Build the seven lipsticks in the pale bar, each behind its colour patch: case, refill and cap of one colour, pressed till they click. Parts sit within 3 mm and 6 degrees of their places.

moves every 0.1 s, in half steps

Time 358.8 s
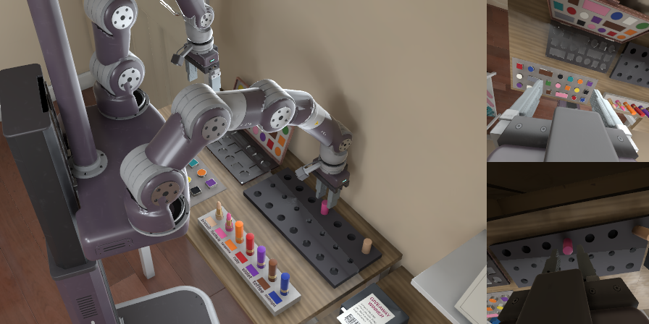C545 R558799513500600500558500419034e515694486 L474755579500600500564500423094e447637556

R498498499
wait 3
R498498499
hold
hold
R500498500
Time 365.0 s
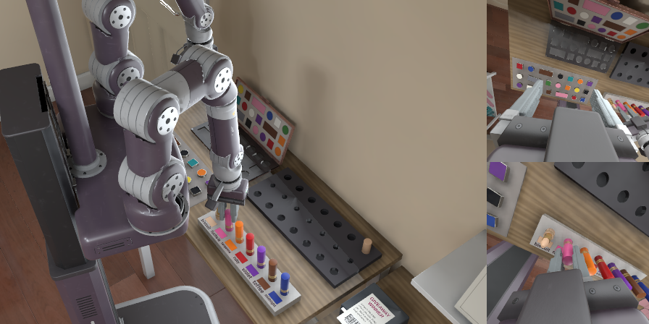C545 R493797497500600500597500477020e484672485 L474755579500600500564500423094e447637556

R499522497
R500518496
R500504496
R500490496
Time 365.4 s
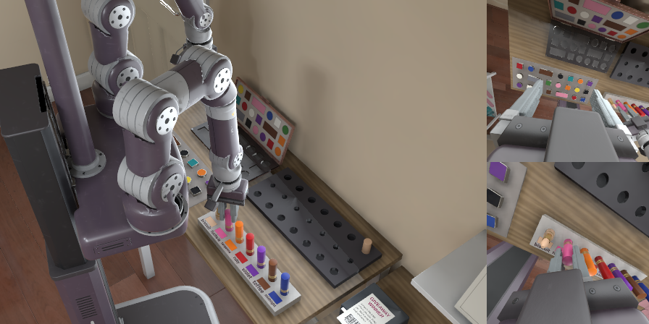C545 R493797497501600501597499477020e484672485 L474755579500600500564500423094e447637557

R500486496
hold
hold
hold
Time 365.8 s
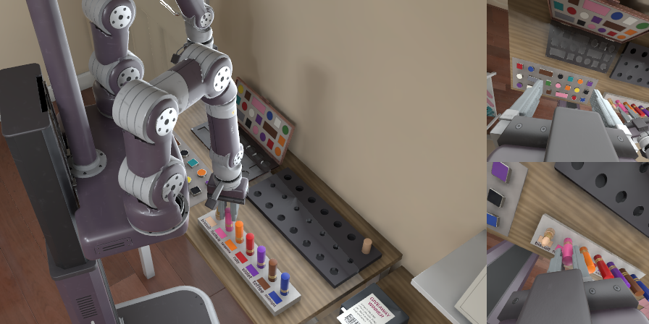C545 R493796497501600500597499477020e484671485 L474755579500600500564500423094e447637556

R499504497
R499508497
hold
hold
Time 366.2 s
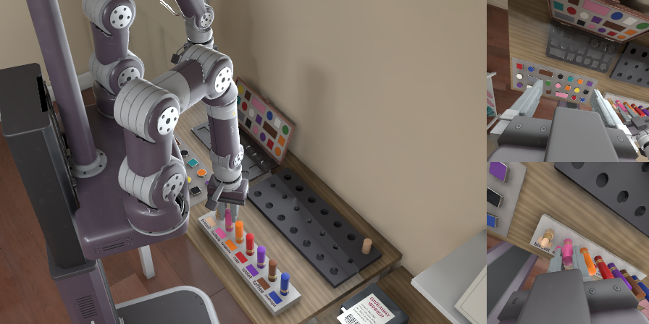C545 R493797497500600500597500477020e484672485 L474755579500600500564500423094e447637556

hold
R497500497499500502514
R499498497
R499498497
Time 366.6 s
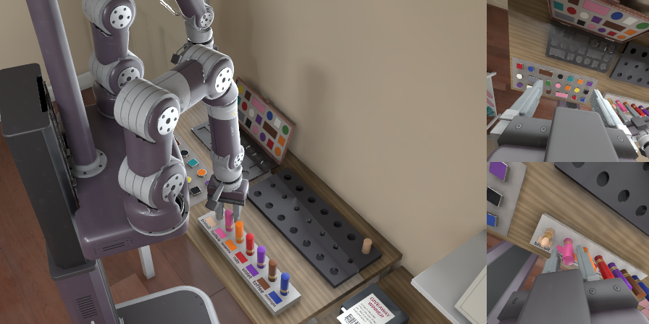C545 R493797497500600500597500477034e484672485 L474755579500600500564500423094e447637556

hold
R498486499
R498464499
R510444497
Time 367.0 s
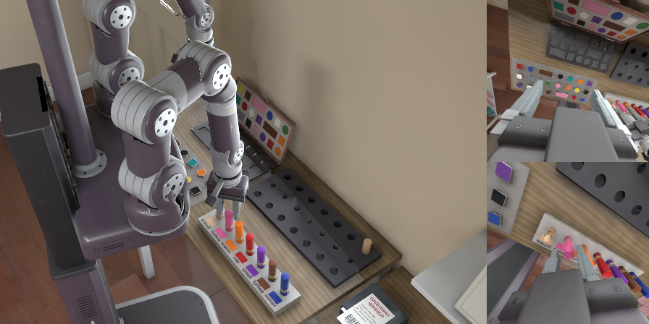C545 R493792497500600500597500477034e483669484 L474755579500600500564500423094e447637556

R528434494500502500500
R554444489500506500500
R581470484500512500500
R597494482500518500500
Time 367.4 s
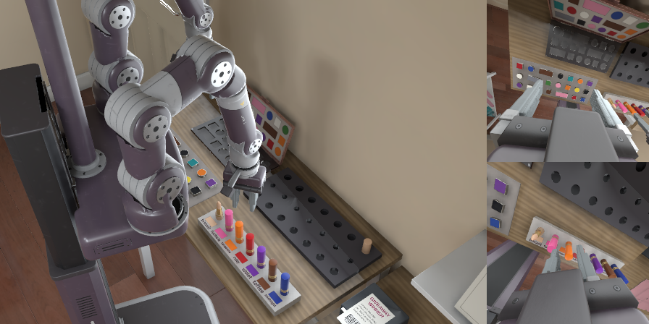C545 R506783495499600501596501471034e486661477 L474755579500600500564500423094e447637556

R602506482498522499500
R604512480498526499500
R602516480499530497500
R602518480499532497500
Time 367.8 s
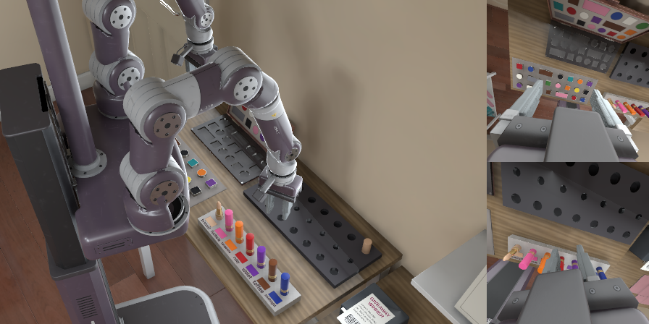C545 R527786491499600500588501453034e498666474 L474755579500600500564500423094e447637556

R602518480499532497500
R602520480499534497500
R602520482499534497500
R602522482499532497500
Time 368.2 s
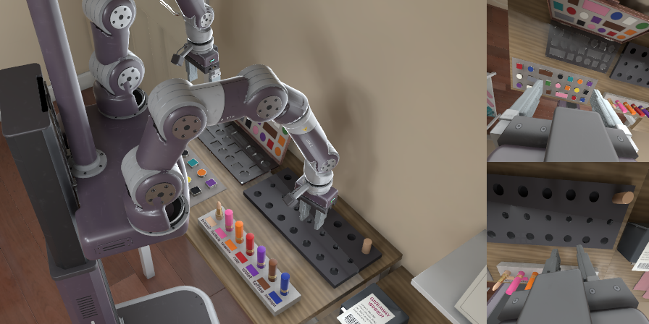C545 R549790487499600500575501434034e510675472 L474755579500600500564500423094e447637556

R600522479501528498500
R600522479501526498500
R600522481499522497500
R595522483500518496500
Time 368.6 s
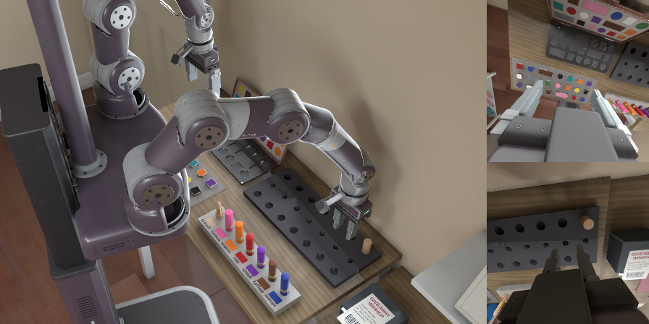C545 R569794483499600500562501422034e522687469 L474755579500600500564500423094e447637556

R581518484500512496500
R563516486501508498500
R545514490
R526512493
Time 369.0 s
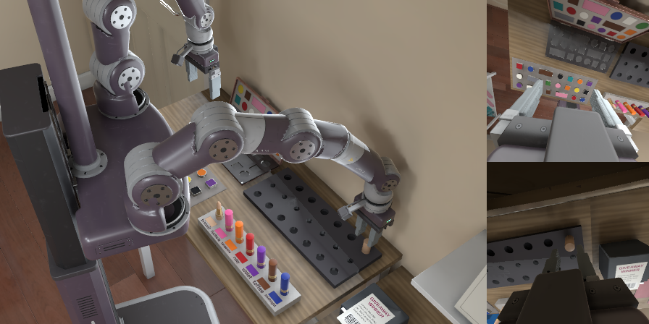C545 R582798481499600500558501419034e529698467 L474755579500600500564500423094e447637556

R511504498
hold
hold
hold
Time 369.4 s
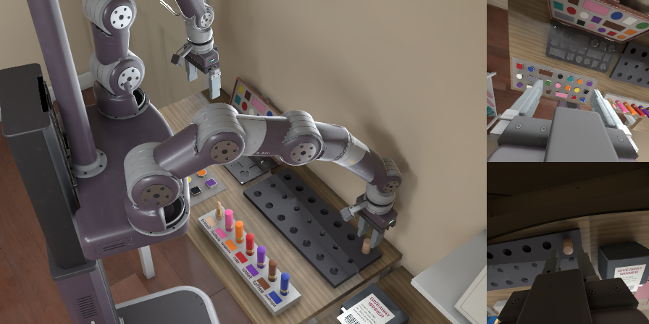C545 R582798481500600500558500419034e529699467 L474755579500600500564500423094e447637556

R498516499
R501534498
R501538498
R498532499
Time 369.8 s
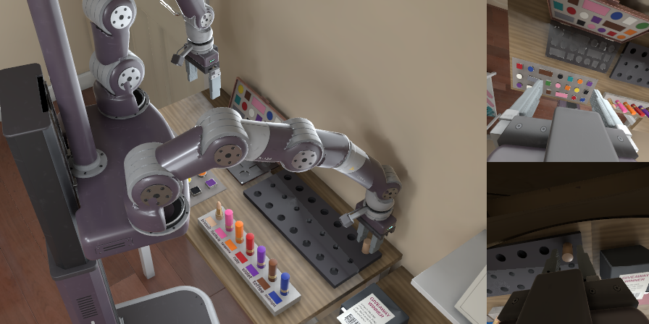C545 R583805480499600500558500419034e530704467 L474755579500600500564500423094e447637556

R496518499
hold
R498498499
hold
R498498499500500500466
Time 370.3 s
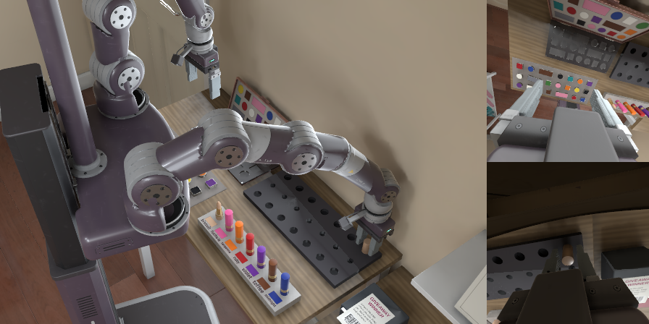C545 R583806480500600500558500419034e530706467 L474755579500600500564500423094e447637556

hold
hold
hold
R498496499
R498482499
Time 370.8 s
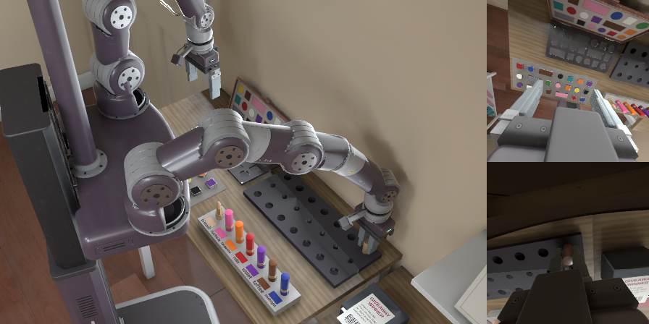C545 R583806480499600500558500419020e530706467 L474755579500600500564500423094e447637556

R495466502
R474458507500498500500
R447458514500496500500
R419462520500490500500
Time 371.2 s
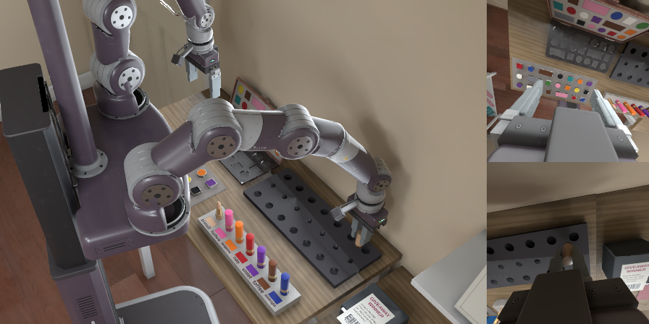C545 R576798483501600500560500420020e527696468 L474755579500600500564500423094e447637556

R400468525500484500500
R390474528499478502500
R390478528499472502500e441452518
R393480527499468502500e441454518 Le495504496
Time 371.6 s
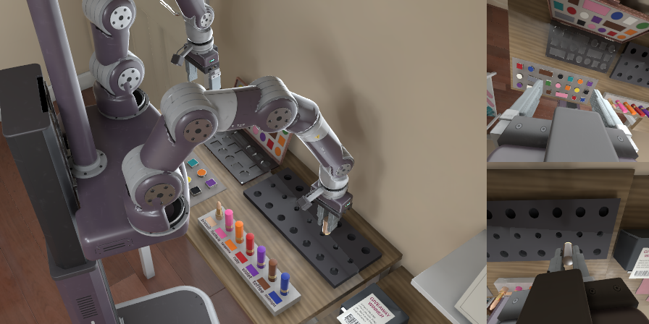C545 R554793489501600500573499432020e516682472 L474755579500600500564500423094e447637556

R391480526501466503500e441458518
R390478528501462503500e443456519 Le500500500
R390480528501462503500
R390480528499462502500
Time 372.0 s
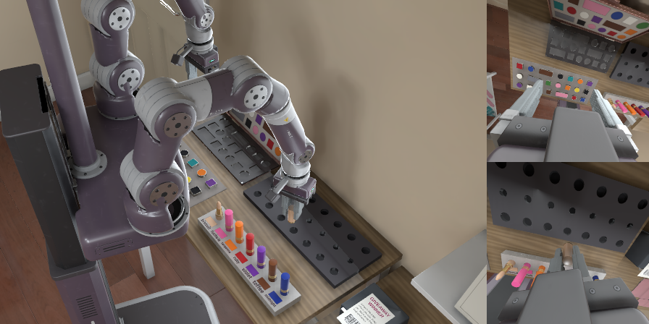C545 R531789495501600500588499453020e503673476 L474755579500600500564500423094e446637556

R390482528499462502500
R390482528499464502500
R391482526501468503500
R389484526501472503500
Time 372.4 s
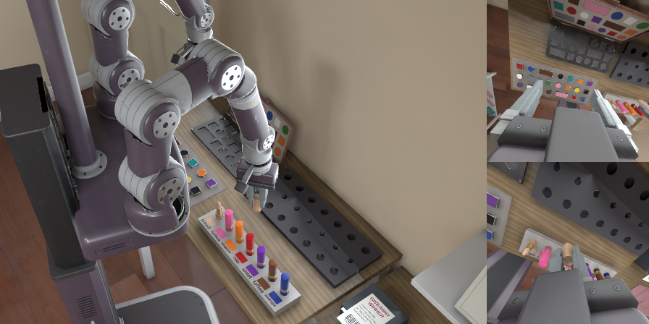C545 R509785501501600500597499476020e490666480 L474755579500600500564500423094e447637556

R391486526501476503500
R404488525501482503500
R419492520501488503500
R440498515
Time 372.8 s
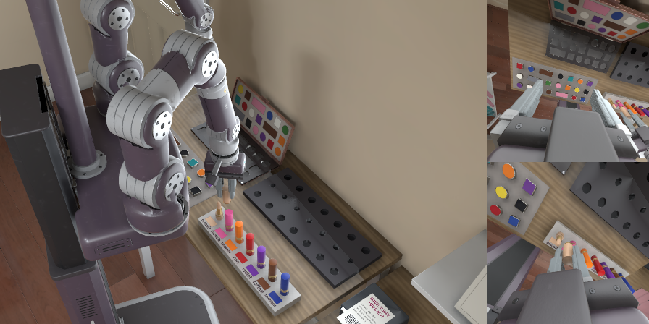C545 R490784506501600500599499487020e478662483 L474755579500600500564500423094e447637556

R460504510
R477504504499500502500
hold
hold
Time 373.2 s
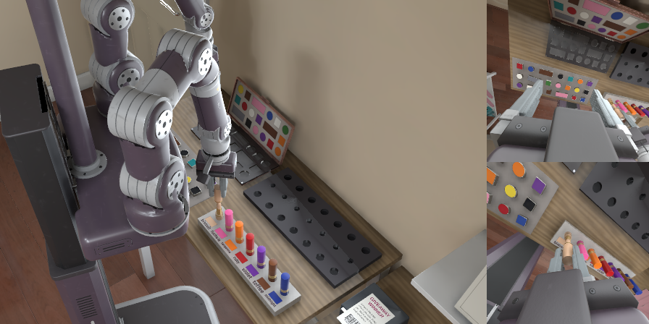C545 R486784507500600500599500487020e475662485 L474755579500600500564500423094e446637556

hold
R499508497
R499518497
R499528497
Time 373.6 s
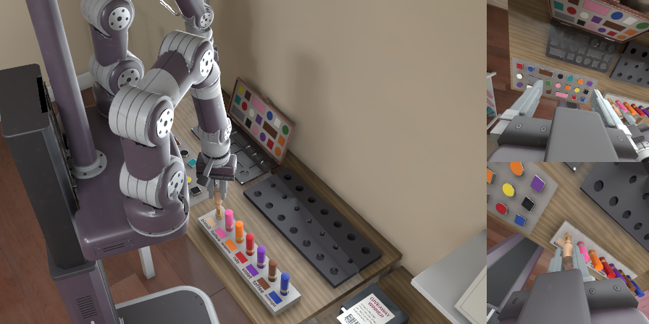C545 R486787507500600500599500487020e476664486 L474755579500600500564500423094e446637556

R501528498
R499522497
R500514500
R499510497
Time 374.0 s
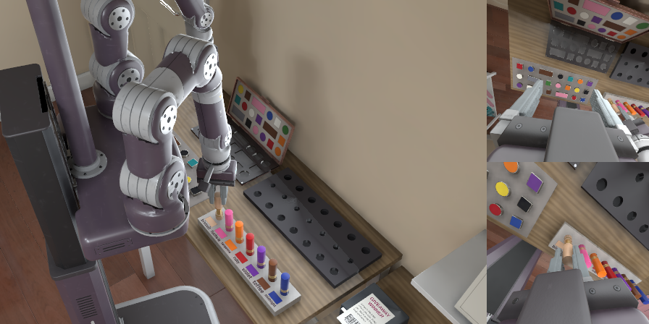C545 R486792507500600500599500487020e477668489 L474755579500600500564500423094e446637556

R499508497
hold
hold
hold
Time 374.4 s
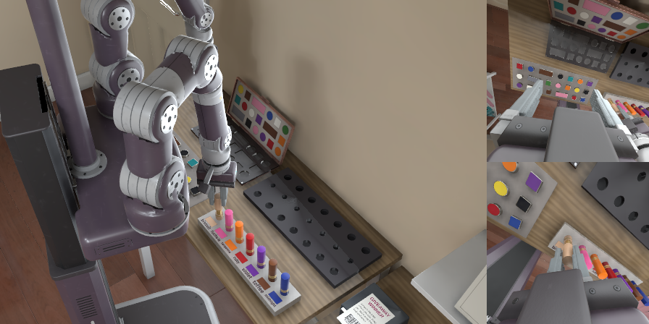C545 R486793507500600500599500487020e477669489 L474755579500600500564500423094e446637556

R500514500
R501528498
R501536498
R499534497
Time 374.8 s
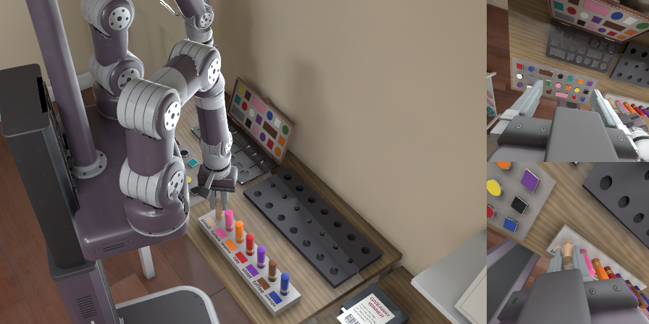C545 R486797507500600500599500487020e479673492 L474755579500600500564500423094e446637556

R497524497
R500520496
R500504496
R500490496
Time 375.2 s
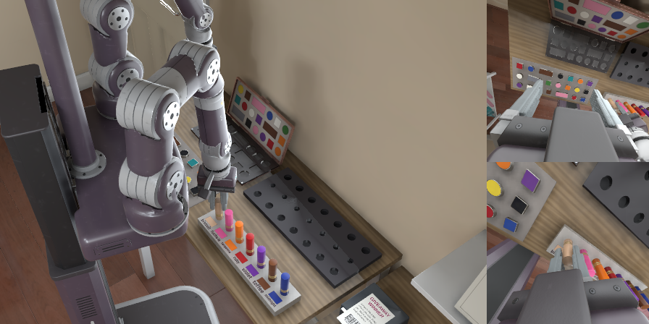C545 R486797507500600500599500487020e478673492 L474755579500600500564500423094e447638556

R499488497
hold
hold
hold
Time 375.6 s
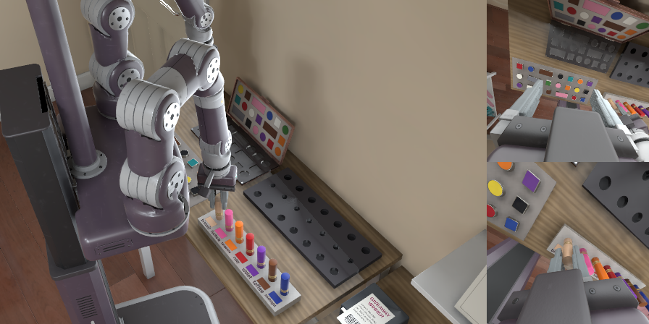C545 R486796507500600500599500487020e478672491 L474755579500600500564500423094e446637556

R499502497
R499506497
R499506497
hold
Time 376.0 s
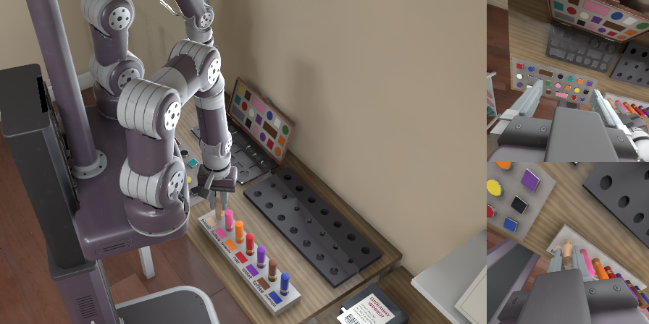C545 R486797507500600500599500487020e478673492 L474755579500600500564500423094e446637556

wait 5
R498500495
hold
hold
hold
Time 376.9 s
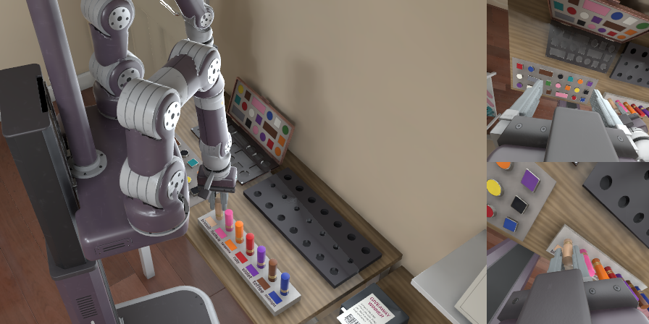C545 R486797507500600500599500487020e478673491 L474755579500600500564500423094e446637556

R499498497499500502514
hold
hold
hold
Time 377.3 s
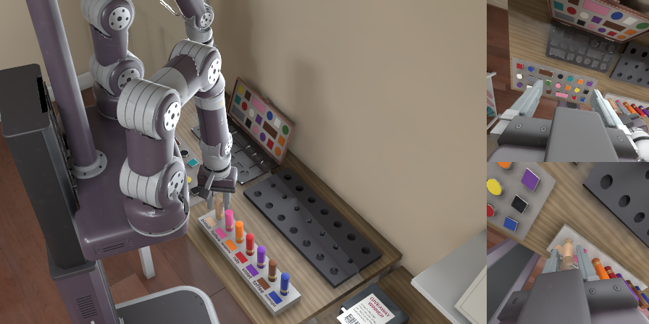C545 R486797507500600500599500487034e479673491 L474755579500600500564500423094e446637556

R500488496e494492489
R498468493498500499500
R498454489492500503500
R498454482484500509500
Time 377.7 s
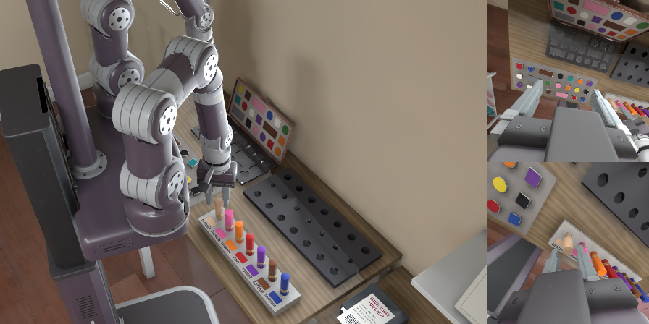C545 R486790505498600496599501488034e477668488 L474755579500600500564500423094e446638556

R498460478475500514500
R497462475470500516500
R499456474478500513500
R502446473
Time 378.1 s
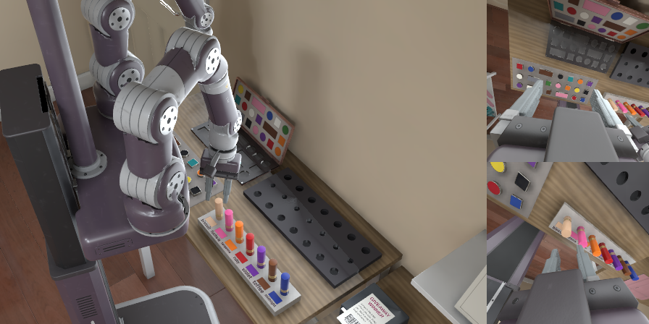C545 R486782500489597481599509487034e479663487 L474755579500600500564500423094e446638556

R501444475505500498500
R502454479516500491500
R504466484522500487500e479454453 Le498500499
R504472489522500487500e484458464 Le496500499
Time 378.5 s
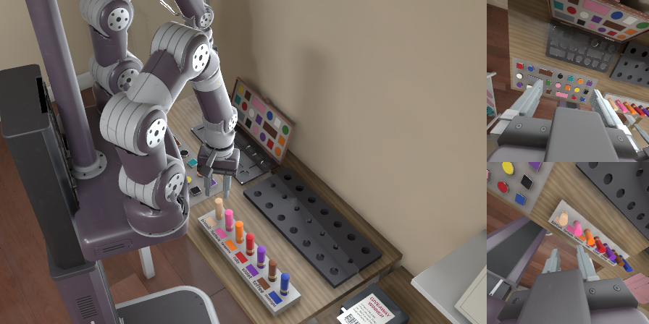C545 R486773496496600493599503487034e474654477 L474755579500600500564500423094e446638556

R504478491516500491500e487470472
R502486490508500495500
R501492492503500497500
hold
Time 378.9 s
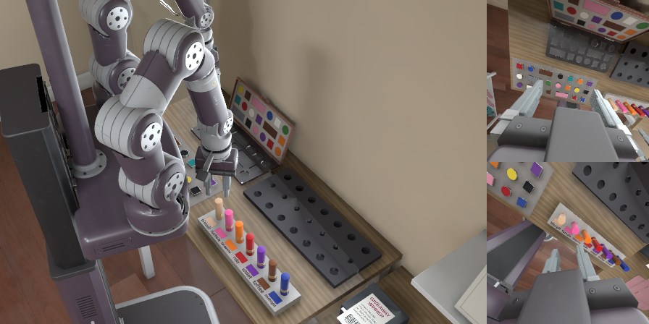C545 R487770495499600499599500488034e472649472 L474755579500600500564500423094e446638556

hold
hold
hold
hold
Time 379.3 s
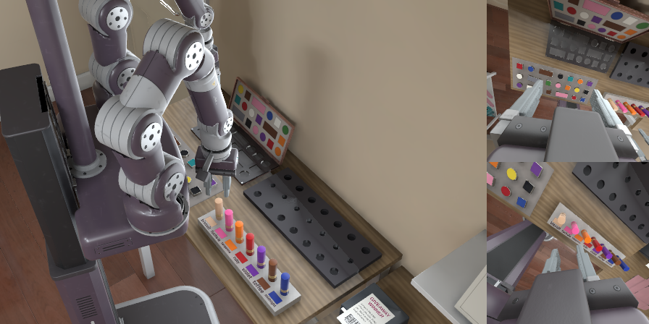C545 R487770495499600499599500488034e472649472 L474755579500600500564500423094e446638556

hold
hold
hold
hold
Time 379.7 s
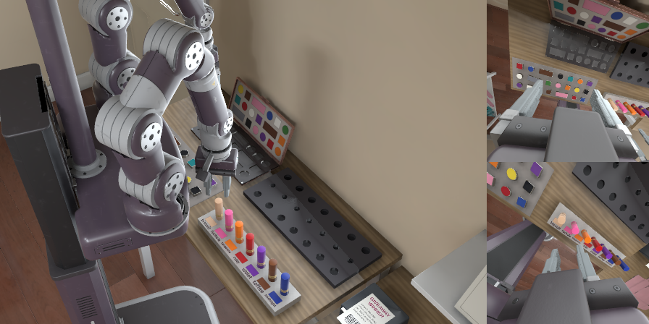C545 R487770495499600499599500488034e472649472 L474755579500600500564500423094e446638556

done
